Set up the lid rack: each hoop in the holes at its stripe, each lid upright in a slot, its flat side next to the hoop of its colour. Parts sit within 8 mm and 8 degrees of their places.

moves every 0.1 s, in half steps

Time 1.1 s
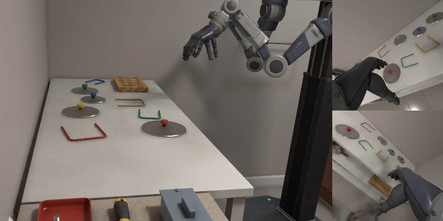C517 R560565721500600500406500465096t515488623i521606624m504606625r487607622l472604602e632572745 L541555625500600500594500535096t515512623i521394624m504394625r487393622l472396602e620557620

R504498499 L504498499
Rm500498500
Ri498500500m500481499r500489501l500498501
Ri496500500m500456485r500458494l502476507 L502500498
Ri495500500m502446462r502437467l506446496
Rm502461457r503451448l507440468
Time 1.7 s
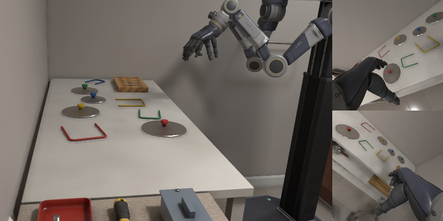C517 R560565721500600500406500465080t515488623i517606624m504560608r488561612l474575609e632572745 L541555625500600500594500535096t515512623i521394624m504394625r487393622l472396602e620557620

Ri498500500m502484470l505463455
Rl501490466 L504498499
Rm500499494
Rm500500496r500500498l500502495
Rm500500497r500501496l501501497 B502501503
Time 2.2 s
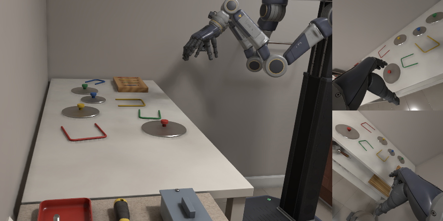C517 R560565721500600500406500465072t515488623i515605624m506544576r490539570l478539562e632572745 L541555625500600500594500535096t515512623i521394624m504394625r487393622l472396602e620557620

B509504513
Rr500500498 B518509525
Rr500500499 B527514537
R496500489 B534518548
B540522557
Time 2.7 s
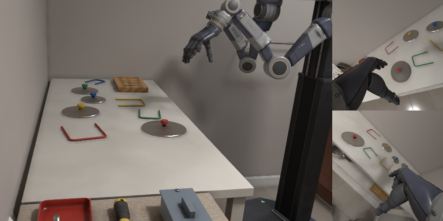C517 R548565700500600499411500455072t515488623i515606624m506544574r490540567l479539560e616572731 L539555601500600499589500545096t515512623i521394624m504394625r487393622l472396602e618557604

B545525564
B549527570
B551529574
B551530575
B551529574
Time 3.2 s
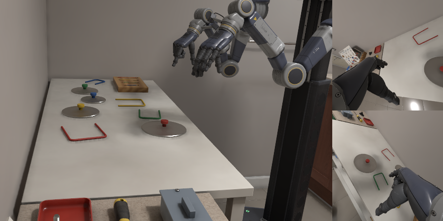C517 R526565639500600500426500433072t515488623i515606624m506544574r490540566l479539560e584572689 L544555542501600500574500567096t515512623i521394624m504394625r487393622l472396602e620557567

B549528572
B546526567
B541523560
B535519551
B528515541
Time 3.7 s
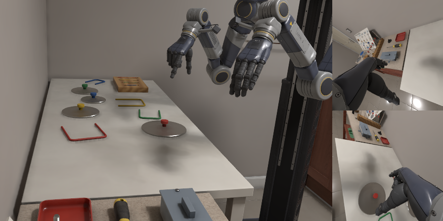C517 R523565582500600500445500417072t515488623i515606624m506544574r490540566l479539560e567572644 L564555492500600500555500583096t515512623i521394624m504394625r487393622l472396602e631557535

B521510529
B512506517
hold
hold
hold
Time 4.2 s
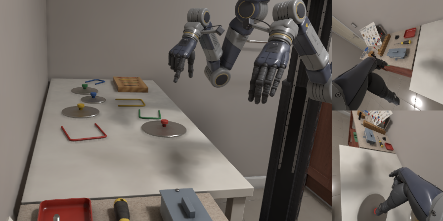C517 R524565569500600500450500414072t515488623i515606624m506544574r490540566l479539560e564572633 L570555482500600500550500586096t515512623i521394624m504394625r487393622l472396602e635557528

hold
hold
hold
hold
hold
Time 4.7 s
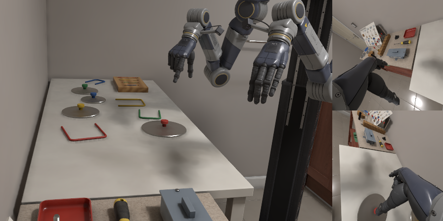C517 R524565568500600500450500414072t515488623i515606624m506544574r490540566l479539560e564572633 L570555481500600500550500586096t515512623i521394624m504394625r487393622l472396602e635557528

R503498504
hold
hold
R504508499e498510500 L504510499e500510498
R504524501e498524500 L504524499e500524498
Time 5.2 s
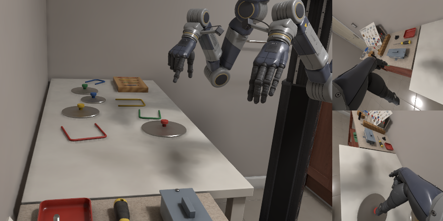C517 R524566569500600500450500414072t515488623i515606624m506544574r490540566l479539560e564573633 L570556482500600500550500586096t515512623i521394624m504394625r487393622l472396602e635558528

R502536502e500538500 L502536500e500536500
R502546502e507544496 L502546502e502542502
R502550502e511546496 L502548502e503546504
R504546501e507544496 L504544501e502544502
R504540501e498540500 L504540501e500540500
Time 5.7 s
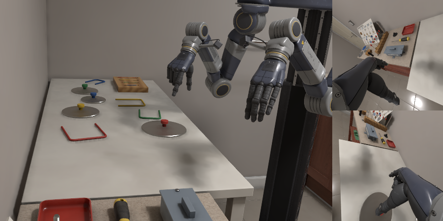C517 R524579569500600500450500414072t515488623i515606624m506544574r490540566l479539560e567585632 L570568482500600500550500586096t515512623i521394624m504394625r487393622l472396602e635569529

R502538502e498540500 L504540501e500540498
R502536500e496538501 L502538502e500538498
R502538500e496538501 L502536500e498538498
R502538502e496540501 L502536500e498538498
R502538502e496540501 L502538502e498540498
